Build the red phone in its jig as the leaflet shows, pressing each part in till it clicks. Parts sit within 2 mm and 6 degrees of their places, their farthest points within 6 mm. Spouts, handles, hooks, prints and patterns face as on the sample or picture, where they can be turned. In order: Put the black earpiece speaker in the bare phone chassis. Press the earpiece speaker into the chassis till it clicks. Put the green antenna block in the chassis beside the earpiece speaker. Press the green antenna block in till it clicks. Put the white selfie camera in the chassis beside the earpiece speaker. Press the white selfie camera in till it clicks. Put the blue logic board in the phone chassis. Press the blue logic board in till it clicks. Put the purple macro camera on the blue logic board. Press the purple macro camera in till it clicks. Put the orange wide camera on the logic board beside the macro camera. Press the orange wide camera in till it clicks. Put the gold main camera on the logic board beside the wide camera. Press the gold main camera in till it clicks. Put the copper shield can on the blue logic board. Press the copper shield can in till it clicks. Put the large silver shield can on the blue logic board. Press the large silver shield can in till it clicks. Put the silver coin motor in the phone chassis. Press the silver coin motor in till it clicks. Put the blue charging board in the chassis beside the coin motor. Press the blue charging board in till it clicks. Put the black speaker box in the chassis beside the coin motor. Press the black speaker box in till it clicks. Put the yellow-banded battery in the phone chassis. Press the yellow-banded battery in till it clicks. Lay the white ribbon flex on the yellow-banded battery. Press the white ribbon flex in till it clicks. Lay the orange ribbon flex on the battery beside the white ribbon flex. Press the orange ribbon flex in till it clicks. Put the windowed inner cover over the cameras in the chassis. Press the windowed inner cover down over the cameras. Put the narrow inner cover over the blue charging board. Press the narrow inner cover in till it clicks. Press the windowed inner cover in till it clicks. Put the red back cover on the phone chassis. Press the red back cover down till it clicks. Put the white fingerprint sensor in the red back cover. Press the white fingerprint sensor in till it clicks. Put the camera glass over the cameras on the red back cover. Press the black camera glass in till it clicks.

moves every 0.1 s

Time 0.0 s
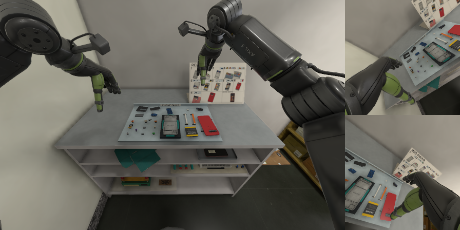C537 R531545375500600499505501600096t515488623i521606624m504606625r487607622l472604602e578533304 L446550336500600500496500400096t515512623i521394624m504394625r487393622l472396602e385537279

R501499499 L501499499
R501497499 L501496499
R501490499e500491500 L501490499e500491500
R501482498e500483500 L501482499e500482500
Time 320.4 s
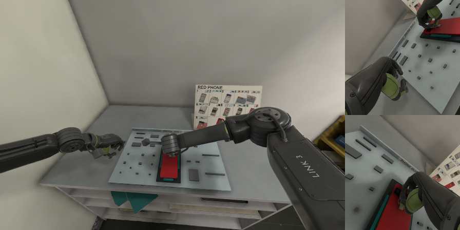C537 R496633346499600502505498600000t518540604i520551605m507543568r490540560l479540554e566555312 L433623332500600500452500412006t517468607i518439608m506457575r490460567l479461560e372554257

R502523496m500500497l500500498
Rm500500497r500501498l500500498
Rl500501498
Rm500501498r499501499
Rr499501499
Rm500501499l500501499
R502515495m500501499r500501499
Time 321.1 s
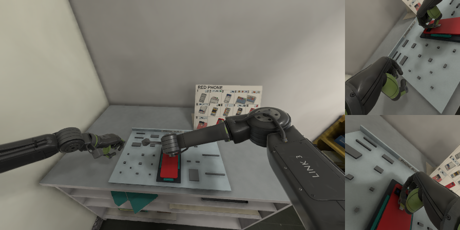C537 R496633346498600502505498600000t518540603i520551605m507544563r490541557l478541552e566555312 L433623332500600500453500412006t517468607i518439608m506457575r490460567l479461560e372554257

R502504495
R502499496t502511495i502489495m500500501r500501500l500500501
R502498496t501502499i500499499m500500504r500499504l501498503
R502495496t500492501i498510501m500498509r500497505l501499505
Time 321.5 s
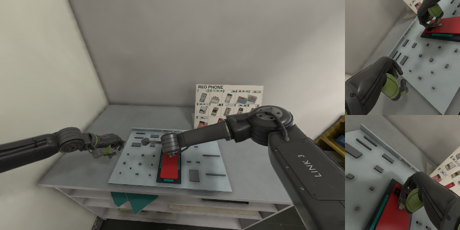C537 R497632344500600500505500600000t517541605i519551606m507545564r490542557l478541552e567554310 L434623331500600500453500412006t517468607i518439608m506457575r490460567l479461560e372554256

R502492497t500488502i498514501m500499506r500499507l500498504
R504488498501498500500r500500505
R507486497500496500500t500494501m499500502l500500502
R515486495500493500500m499500504r500500502l500500502
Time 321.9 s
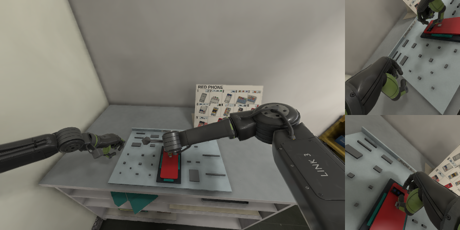C537 R498628343500600500502500600010t517530607i518564607m507544570r490540564l478540556e569551310 L434623331500600500452500412006t517468607i518439608m506457575r490460567l479461560e372554256

R526487492500492500500t500500499r500500502
R536488488500491500500l500500502
R543489485500491500500
R547492483500491500500l501500501
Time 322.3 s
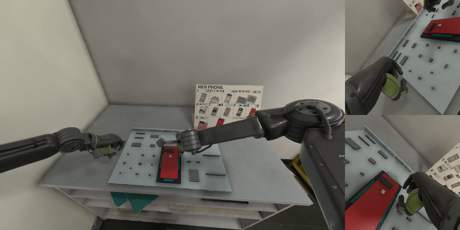C537 R513623339500600500489500599010t518530606i517565608m506543574r490540566l478540559e587546305 L434623331500600500452500412006t517468607i518439608m506457575r490460567l479461560e372554256

R548494483500491500500t500498500i500501500
R549496484500491500500t499488501i499510500
R548497484500491500500l500499500e547494463
R545498485500491500500e540495462
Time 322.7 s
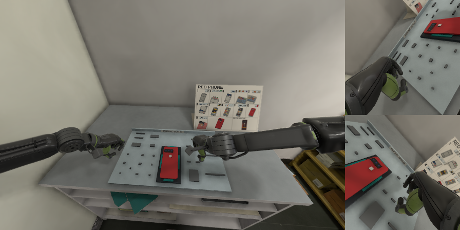C537 R533622333500600500475500597023t517521607i517573608m506543574r490540566l479540559e609543291 L433623331500600500452500412006t517468607i518439608m506457575r490460567l479461560e372554256

R540499486500491500500t499498499e537502461
R533501488499492500500e531509465
R526503491499493500500e522510472
R516503495500494500500
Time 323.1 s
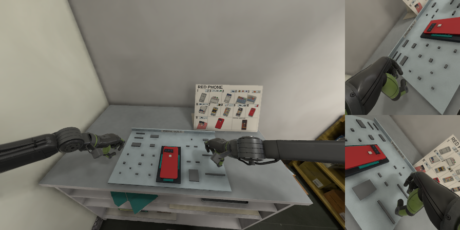C537 R548622328499600500464500593026t516519606i516575608m506543574r490540566l478539559e622546277 L433623332500600500452500412006t517468607i518439608m506457575r490460567l479461560e372554256

R508502497500496499500
R502500499500498499500
R500500499500499500500
hold
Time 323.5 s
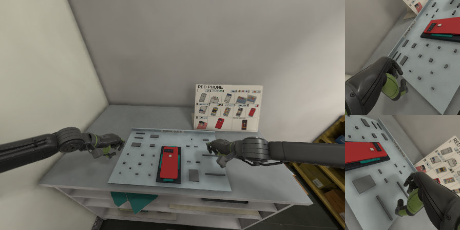C537 R550623328500600500459500591026t516519606i516575608m506543574r490540566l478539559e624546274 L433623331500600500452500412006t517468607i518439608m506457575r490460567l479461560e372554256

hold
R501499499
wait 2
R500499499500501500500i500499500
R498497500500505500500t501511500i501488500
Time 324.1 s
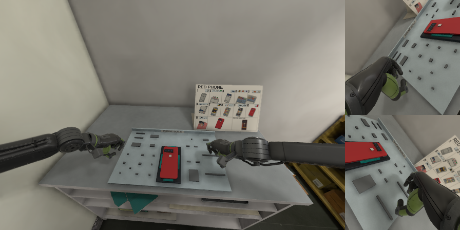C537 R550623328500600500460500592026t516519606i516575608m506543574r490540566l478539559e624546274 L433623331500600500452500412006t517468607i518439608m506457575r490460567l479461560e372554256

R495496500500510500500
R488497502500515500500i501493500
R480498505500518500500t501504500i500496500
R471499509500519500500t500500501i500499500
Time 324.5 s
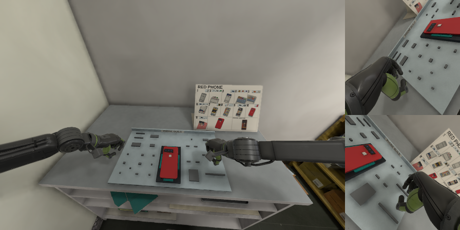C537 R545622329500600499480501598010t517530606i518565608m506543574r490540566l478539559e618547282 L433623332500600500452500412006t517468607i518439608m506457575r490460567l479461560e372554256

R465500511500519500500t500496499i501495498m500500499r500500499
R460502511501519500500t500499500i500499500m500500501r500500499
R458504512501519500500t501503498i501496498m501500500e444505541
R457505512500519500500t501510497i501492497m500500498r500500497l501501498
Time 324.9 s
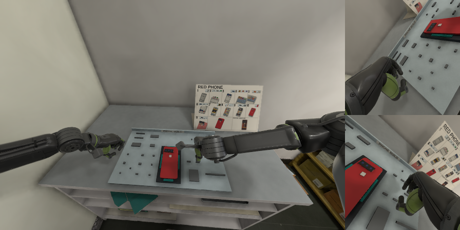C537 R528624334500600500508500600009t517529606i518562607m506543574r490540566l478539559e598549300 L433623331500600500452500412006t517468607i518439608m506457575r490460567l479461560e372554256

R458505512500519500500t500501500i500498500m500501500r500500501l501500500
R458507512500519500500t500499502i499503502m500500501r500500501l500500501
R459507512500519500500t500497502
R463507511500519500500m500500501
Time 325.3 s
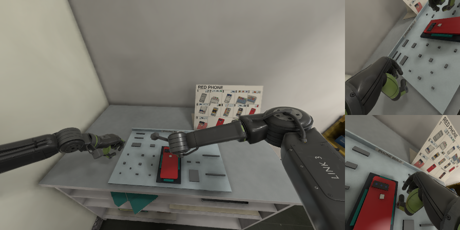C537 R509627339500600499537501593007t518531607i518562608m506543574r490540566l479539559e573554309 L434624331500600500453500412006t517468607i518439608m506457575r490460567l479461560e372554256

R468507509501519500500
R475507506501519500500
R482506504501518501500e468519500
R491504502500518501500e478526498
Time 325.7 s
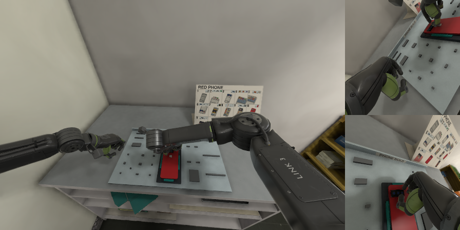C537 R498630342500600500561500579007t518531606i518563608m506543574r490540566l478539560e555561310 L434623331500600500452500412006t517468607i518439608m506457575r490460567l479461560e373554256

R498502501500520500500e485529496
R501500500501524500500
R500500499501527500500
R500499499500531500500
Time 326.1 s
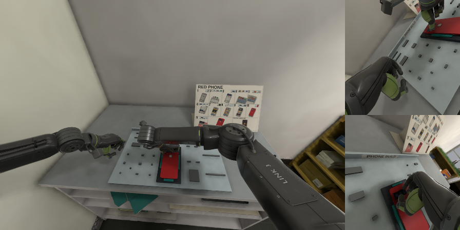C537 R497631343500600500585500553007t518531606i518563608m506543574r490540566l478539560e547570309 L434623331500600500452500412006t517468607i518439608m506457575r490460567l479461560e372554256

R500499498500534500500
R500499498500532500500
R500499499500527500500e477497495
R501499499500518500500
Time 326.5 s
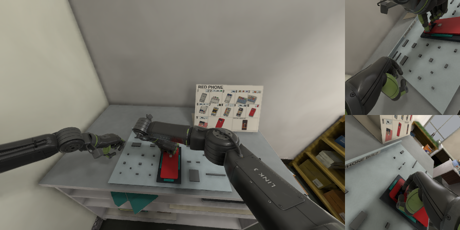C537 R496631342500600499600500508007t518531606i518563608m506543574r490540566l478539560e537571306 L434623331500600500453500412006t517468607i518439608m506457575r490460567l479461560e373554256

R501498499501510500500
hold
hold
hold
hold
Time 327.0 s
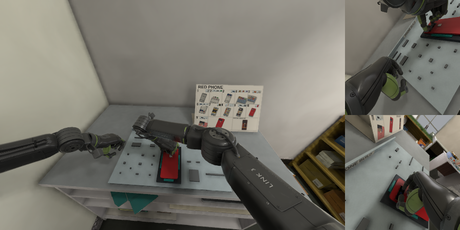C537 R496631342500600500600500500007t518531606i518563608m506543574r490540566l478539560e535571306 L434623331500600500452500412006t517468607i518439608m506457575r490460567l479461560e372554256

hold
R501501499
R502503498499500501500
R501503498
R501501499
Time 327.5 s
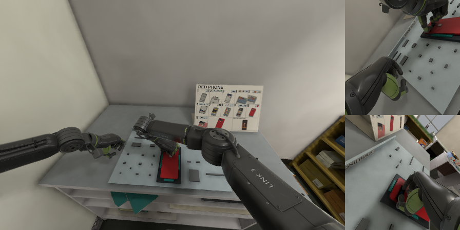C537 R497632342500600499600500500007t518531606i518563608m506543574r490540566l478539560e536572306 L434623331500600500452500412006t517468607i518439608m506457575r490460567l479461560e372554256

R501501499
R501502499i500501500
R501502499500498500500
R501501499500496500500
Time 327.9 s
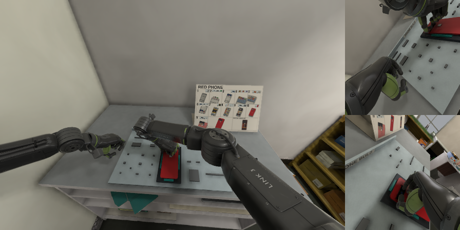C537 R496632342500600499600500501007t518531606i518562607m506543574r490540566l478539560e535572306 L434623331500600500452500412006t517468607i518439608m506457575r490460567l479461560e372554256

R501501500500495500500
R501501500500495500500
hold
Rt499499501i499501502
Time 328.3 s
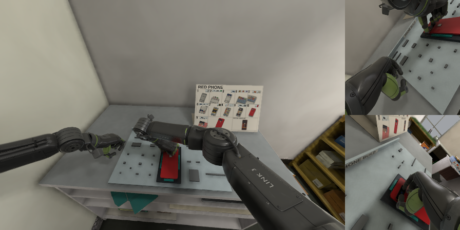C537 R496632343500600499600500507007t518531606i518563607m506543574r490540566l478539560e536571306 L434623331500600500452500412006t517468607i518439608m506457575r490460567l479461560e372554256

hold
hold
R501501499500499500500
Ri500502502
R501502500500499501500
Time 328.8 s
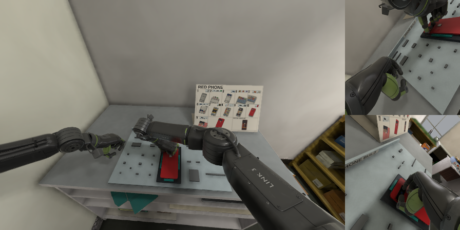C537 R496632343500600499600500508007t517531606i518563608m506543574r490540566l478539560e536571306 L434623331500600500452500412006t517468607i518439608m506457575r490460567l479461560e372554256

R501503500
R501507499
R501510499t501499500
R501514499i499502502
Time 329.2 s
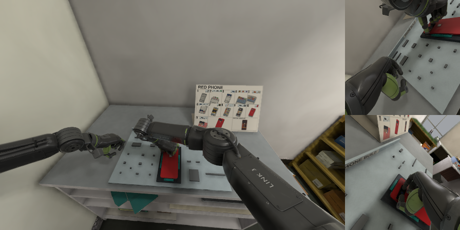C537 R496633343500600500600500508007t517531605i518563607m506543574r490540566l478539560e536571307 L434623332500600500452500412006t517468607i518439608m506457575r490460567l479461560e372554257

R501517499
R501518499t501498502i499502503
R501519499t501502501i500498501m500500499l501500499
R501519499t502508499i501493499m500500497r500500497l501500497
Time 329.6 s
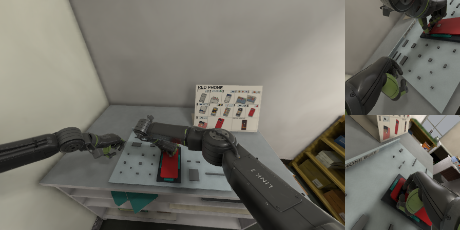C537 R496634344500600501600499508005t517533603i518562604m506544574r490540566l479539559e536572307 L434623332500600500452500412006t517468607i518439608m506457575r490460567l479461560e372554257

R501519499t502513496i502488496
Rm500500497r500500497
Rt501506501i500495502m500500497r500500497l501500497
Rt500499503i499499504m500500497
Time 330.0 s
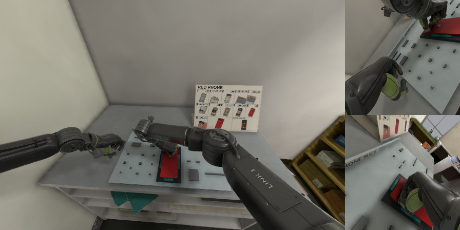C537 R497634344500600501600500508000t518542600i520555600m506544570r490540562l479539556e536572307 L434623332500600500452500412006t517468607i518439608m506457575r490460567l479461560e372554257

R499517499t500495504i499502505m500500497r500500497
R499518499t500493505i499504506m500500497r500500497l500500498
R499518499t500492505m500500497l500500498
R499518499t499492506i498506507m500500497r500501498l500501499
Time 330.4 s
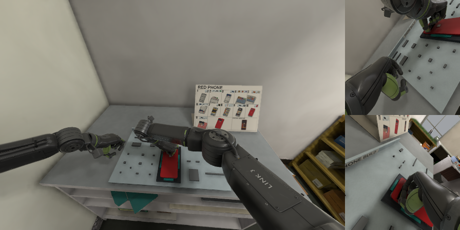C537 R497635344501600501600499508000t518541599i520555600m506544566r491540559l479539553e535572307 L434623332500600500452500412006t517468607i518439608m506457575r490460567l479461560e372554257

Rt499491506m500501499
Rm500500501r499502501l500501501
R499516499i498507507m500500503r499501502l500500502
R499507499m500500504r500500503l500500503
R500497499t500492506m500500502l500500502
